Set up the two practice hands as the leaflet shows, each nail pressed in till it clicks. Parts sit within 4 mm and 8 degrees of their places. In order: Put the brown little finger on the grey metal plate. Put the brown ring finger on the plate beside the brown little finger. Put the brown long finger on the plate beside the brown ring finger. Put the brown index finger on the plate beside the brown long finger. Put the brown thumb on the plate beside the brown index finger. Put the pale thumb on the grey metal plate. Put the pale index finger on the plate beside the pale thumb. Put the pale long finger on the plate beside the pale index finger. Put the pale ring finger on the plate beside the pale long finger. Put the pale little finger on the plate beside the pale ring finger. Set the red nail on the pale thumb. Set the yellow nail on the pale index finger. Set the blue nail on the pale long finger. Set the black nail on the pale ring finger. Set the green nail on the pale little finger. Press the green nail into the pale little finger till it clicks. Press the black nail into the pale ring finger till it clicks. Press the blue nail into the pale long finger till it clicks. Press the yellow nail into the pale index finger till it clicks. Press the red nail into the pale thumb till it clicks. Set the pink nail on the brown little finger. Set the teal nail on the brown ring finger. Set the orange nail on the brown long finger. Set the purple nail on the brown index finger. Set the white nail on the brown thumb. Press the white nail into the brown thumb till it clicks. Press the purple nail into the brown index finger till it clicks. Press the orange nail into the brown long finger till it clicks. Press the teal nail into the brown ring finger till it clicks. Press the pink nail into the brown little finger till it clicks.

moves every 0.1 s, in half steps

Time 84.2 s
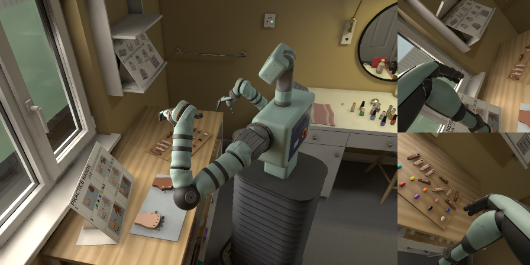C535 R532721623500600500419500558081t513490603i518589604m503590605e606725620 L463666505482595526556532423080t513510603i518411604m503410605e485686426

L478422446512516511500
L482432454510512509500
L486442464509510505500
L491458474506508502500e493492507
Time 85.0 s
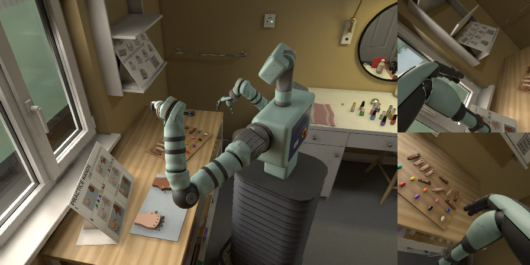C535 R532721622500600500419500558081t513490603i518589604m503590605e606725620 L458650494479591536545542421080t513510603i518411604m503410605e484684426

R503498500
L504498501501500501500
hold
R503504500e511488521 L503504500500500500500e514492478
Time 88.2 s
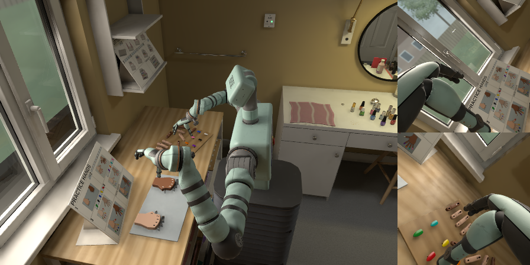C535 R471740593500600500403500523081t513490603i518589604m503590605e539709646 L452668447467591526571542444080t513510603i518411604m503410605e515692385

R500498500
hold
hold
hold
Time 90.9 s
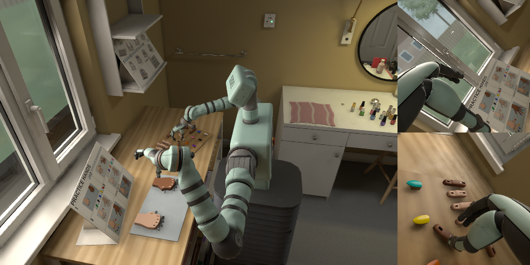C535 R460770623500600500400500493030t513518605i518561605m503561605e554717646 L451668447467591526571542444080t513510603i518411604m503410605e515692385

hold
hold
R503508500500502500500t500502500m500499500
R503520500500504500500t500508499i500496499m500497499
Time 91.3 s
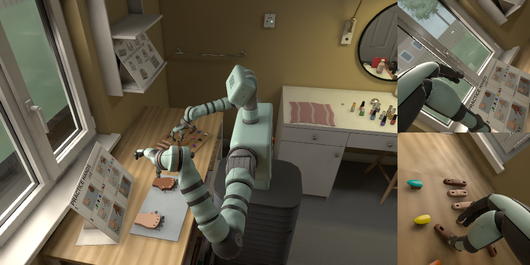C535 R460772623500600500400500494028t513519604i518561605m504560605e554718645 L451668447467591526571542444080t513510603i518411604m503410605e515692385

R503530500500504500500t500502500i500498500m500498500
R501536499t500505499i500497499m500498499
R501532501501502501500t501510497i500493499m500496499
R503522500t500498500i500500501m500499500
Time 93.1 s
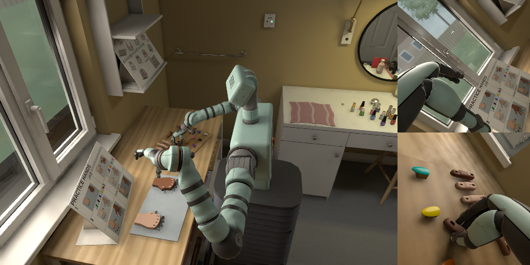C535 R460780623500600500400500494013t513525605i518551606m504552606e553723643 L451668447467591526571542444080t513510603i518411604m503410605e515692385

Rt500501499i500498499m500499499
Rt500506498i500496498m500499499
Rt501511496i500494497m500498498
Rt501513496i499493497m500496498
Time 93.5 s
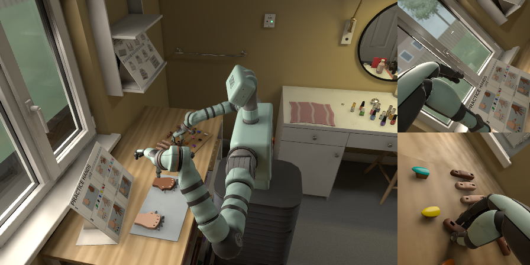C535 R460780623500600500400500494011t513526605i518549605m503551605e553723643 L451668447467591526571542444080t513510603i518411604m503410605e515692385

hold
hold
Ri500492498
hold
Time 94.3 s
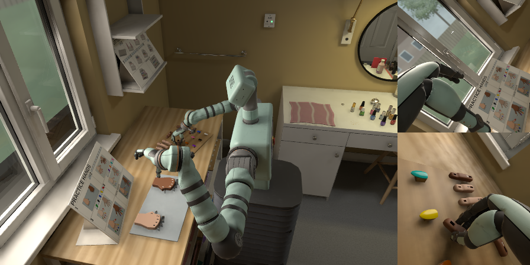C535 R460777623500600499400500493011t513527604i518549606m503551605e553721644 L451668447467591526571542444080t513510603i518411604m503410605e515692385

R505460491500484500500
R506464476500476500500
R506470463500468500500
R509478454500464500500
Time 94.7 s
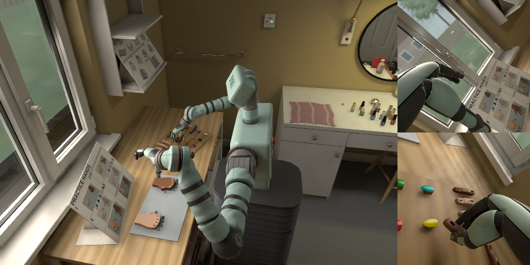C535 R461770618500600500403500475011t513527604i518549606m503551605e552716646 L451668447467591526571542444080t513510603i518411604m503410605e515692385

R510486450500462500500
R510490450500464500500
R510492450499464499500
R510494450499462499500
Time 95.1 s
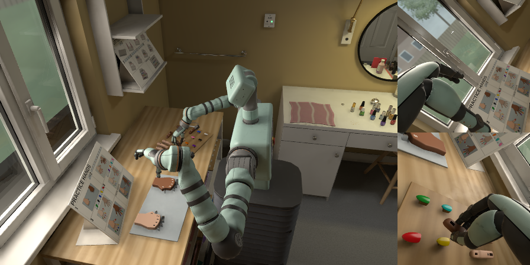C535 R463768606500600500414501449011t513527604i518549606m503551605e549715646 L451668447467591526571542444080t513510603i518411604m503410605e515692385

R510496450500464500500
R511496448499464501500e480518490
R511498448497464500500
R510500450499464499500
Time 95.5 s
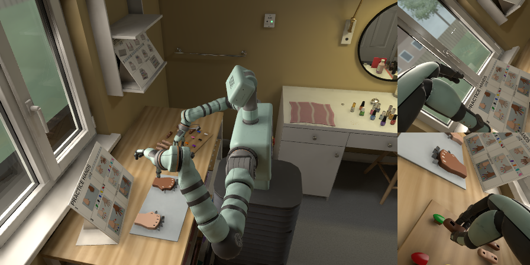C535 R465768595500600500432500427011t513527604i518549606m503551605e544718644 L451669447467591526571542444080t513510603i518411604m503410605e515692385

R510500450500464500500
R510500450500464500500
R510502450500464500500
R510504450500464500500
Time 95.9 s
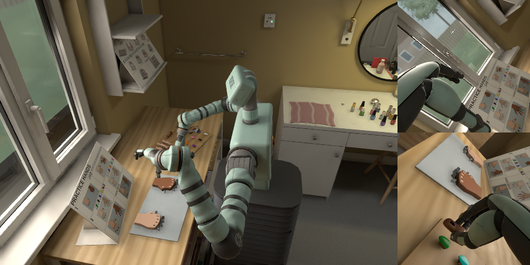C535 R466769583500600500455500411011t513527604i518549606m503551605e538721641 L451668447467591526571542444080t513510603i518411604m503410605e515692385

R510504450500464500500
R511504451500464500500
R510504453499466499500
R507504458499470499500
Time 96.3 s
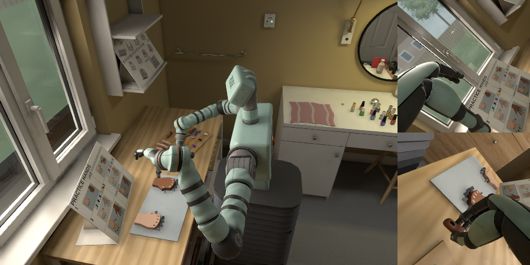C535 R468771572500600500481500402011t513527604i518549606m503551605e530724636 L451669447467591526571542444080t513510603i518411604m503410605e515692385

R508504467500474500500
R507502477500482500500
R505500483499488501500
hold
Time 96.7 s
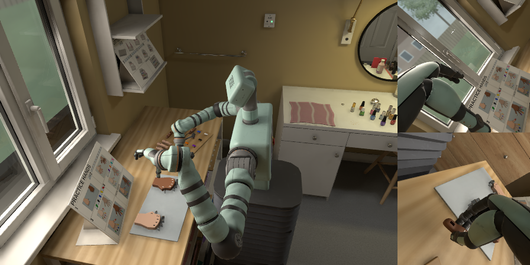C535 R469772566500600500497500400011t513527604i518549606m503551605e525725633 L451669446467591526571542444080t513510603i518411604m503410605e515692385

R503498500500498500500
hold
hold
hold
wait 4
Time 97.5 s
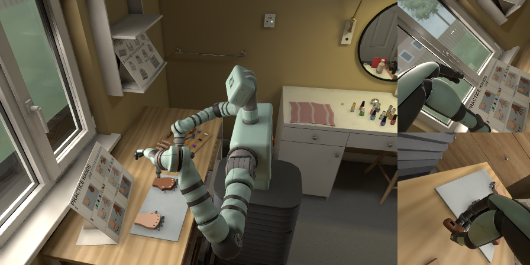C535 R469772566500600500498500400011t513527604i518549606m503551605e525725633 L451669446467591526571542444080t513510603i518411604m503410605e515692385

B498500505
B494501519
B489502536
B485502548
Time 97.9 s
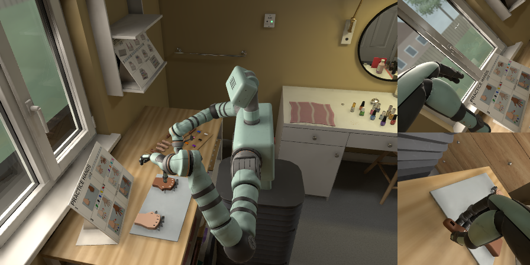C535 R468772558500600500505500400011t513527604i518549606m503551605e521725630 L459669437465591523576542450080t513510603i518411604m503410605e526692382

B484503550
B486503542
B491501526
hold
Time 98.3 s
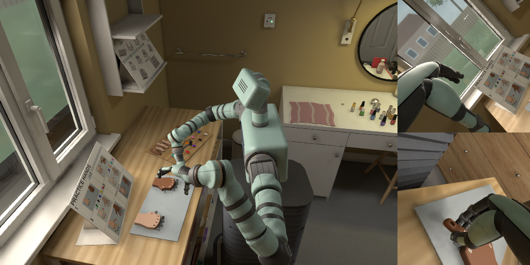C535 R470771545500600501516501401011t513527604i518549606m503551605e512725622 L475668424462590520580543458080t513510603i518411604m503410605e547692377

hold
hold
hold
hold
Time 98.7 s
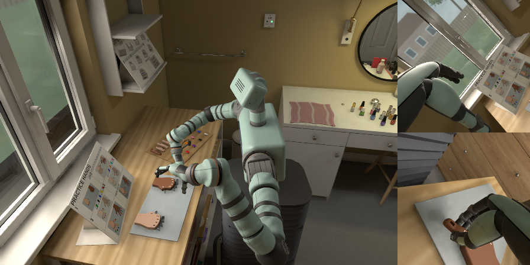C535 R469772546500600500516500401011t513527604i518549606m503551605e512725622 L473669425463591519580542458080t513510603i518411604m503410605e548692377

hold
hold
hold
hold
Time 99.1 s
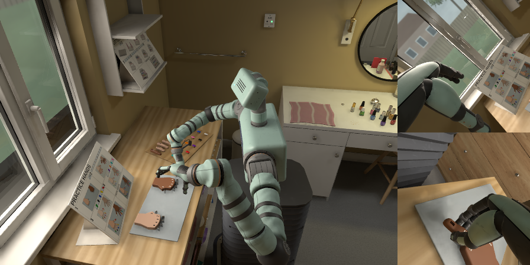C535 R469772546500600500516500401011t513527604i518549606m503551605e512725622 L473669425463591520580542458080t513510603i518411604m503410605e548692377

hold
hold
hold
hold
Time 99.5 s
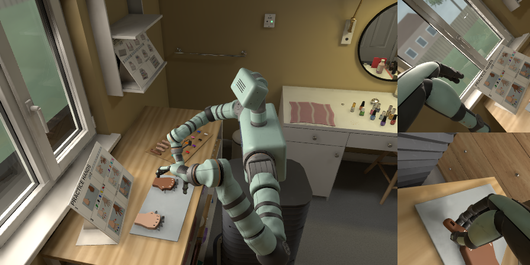C535 R470772546500600500516500401011t513527604i518549606m503551605e512725622 L473669425463591520580542458080t513510603i518411604m503410605e548692377

hold
hold
R500502497500502500500
R497508492499502499500
R495512493499502499500
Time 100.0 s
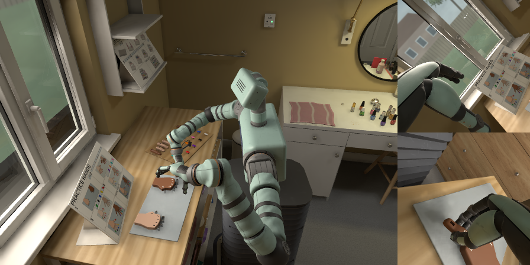C535 R469773545501600500515500401011t513527604i518549606m503551605e512726621 L473669425463591519580542458080t513510603i518411604m503410605e548692377

R497512495
R500512497500502500500i499491497
R501514499
R503516500
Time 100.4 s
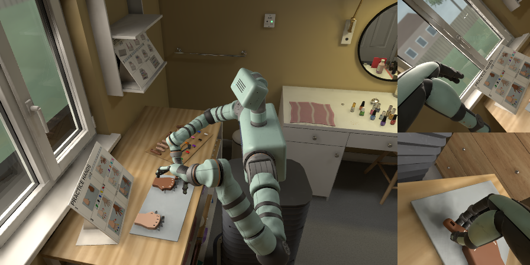C535 R468777544501600500514500401010t513527604i518549606m503551605e512728619 L473669425463591519580542458080t513510603i518411604m503410605e548692377

R501514501
R501512501
R501510501
R501504501
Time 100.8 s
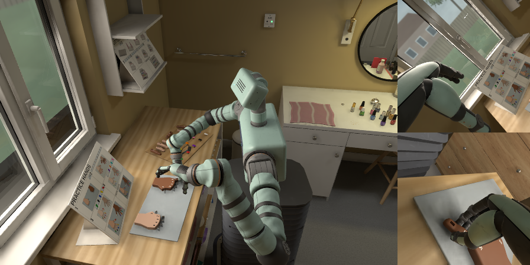C535 R468780544501600500514499401010t513527604i518549606m503551605e512730618 L473669425463591520580542458080t513510603i518411604m503410605e548692377

hold
hold
R501498501t501506499i500496499m500498500
Rt501500500i500499500m500499500
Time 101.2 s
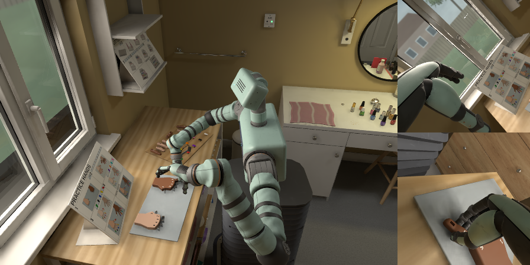C535 R468780544501600500514500401011t513526605i518550606m503551606e513730618 L473669425463591520580542458080t513510603i518411604m503410605e548692377

Rt500499500i500501500m500501500
Rt500499500i500502500m500502500
Rt500498500i500502500m500503500
Rt500498500i500503500m500503500
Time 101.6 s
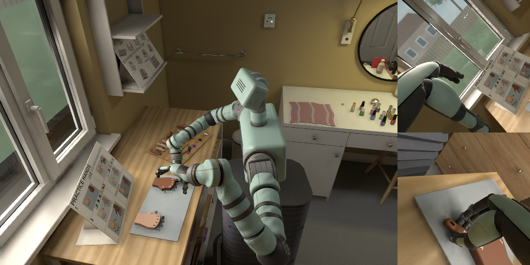C535 R468780544501600500514500401016t513524605i518552606m503553606e513730618 L473669425463591520580542458080t513510603i518411604m503410605e548692377

Rt500496500i500506500m500504500
Rt500498500
hold
hold
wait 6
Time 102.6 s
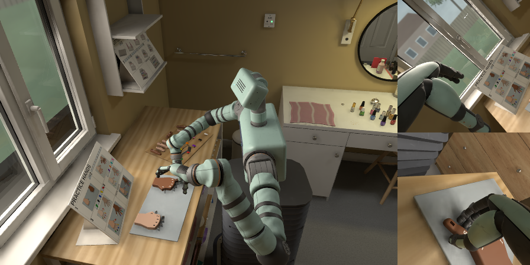C535 R468780544501600500514500401023t513522605i518558606m503557606e513730618 L473669425463591520580542458080t513510603i518411604m503410605e548692377

R501484501i500499500
R502466504
R494452513500506500500
R482448529500514500500
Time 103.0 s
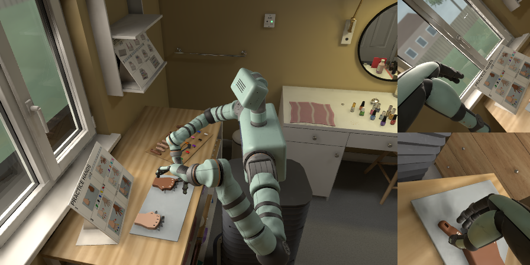C535 R467774545501600500512500401023t513521605i518557606m503557606e512727621 L473669425463591520580542458080t513510603i518411604m503410605e548692377

R465458555500520500500
R449470575500524500500
R443480586500526500500
R439488590500528500500
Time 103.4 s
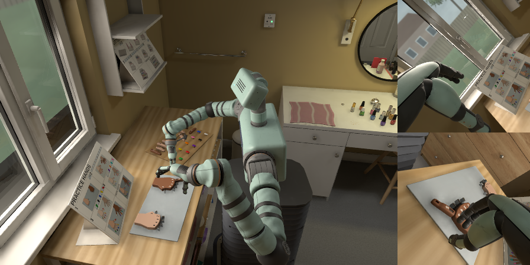C535 R457767560501600500494500400023t513521605i518557606m503557606e514720627 L473669425463591520580542458080t513510603i518411604m503410605e548692377

R439492590500528500500
R440496589501528501500
R440502589501528501500
R440504589501528501500
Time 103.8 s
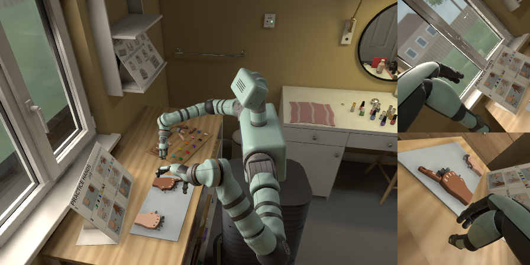C535 R443767580501600499473499404022t513521605i518557606m503557606e514717629 L473668425463591519580542458080t513510603i518411604m503410605e548692377

R440508589501528501500
R443510586501526501500
R451510574503524503500
R460508561503520503500
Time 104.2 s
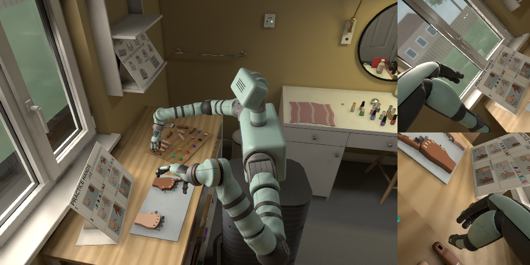C535 R430769599501600499454499411022t513521605i518557606m503557606e510717626 L473668425463591519580542458080t513510603i518411604m503410605e548692377

R469506544501514501500
R480506528501510501500
R492502515
hold
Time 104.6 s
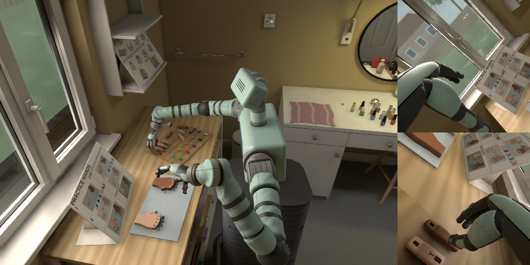C535 R425771606501600499447499415022t513521605i518557606m503557606e506716623 L473669425463591519580542458080t513510603i518411604m503410605e548692377

hold
hold
hold
R501508501t500499500i500502500m500502500
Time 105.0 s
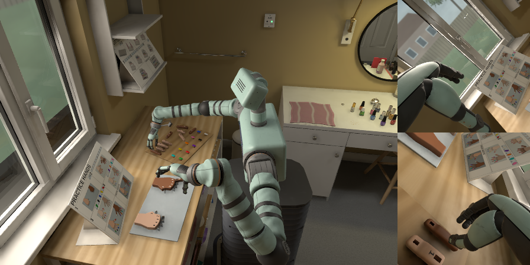C535 R425771606500600499447500415023t513521605i518557606m503557606e506716623 L473668425463591519580542458080t513510603i518411604m503410605e548692377

R500520503
R500530503503502500500
R501534501
R503528500
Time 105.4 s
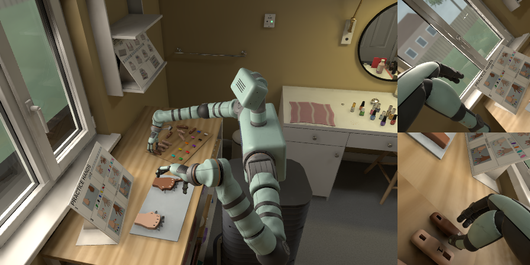C535 R425778607501600500446501416025t513521605i518558606m503559606e505719620 L473669425463591519580542458080t513510603i518411604m503410605e548692377

R503520500
R503510500
hold
hold
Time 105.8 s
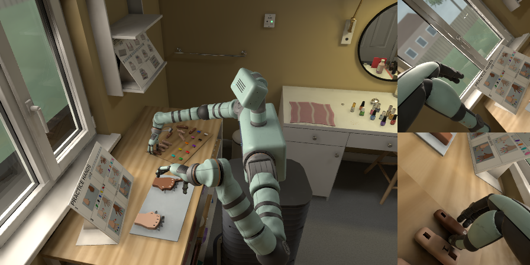C535 R425781606501600501446501416025t513521605i518559606m503559606e505720619 L473668425463591519580542458080t513510603i518411604m503410605e548692377

hold
hold
Rt500503500i500495500m500497500
Rt500506500i500492500m500494500
Ri500492499
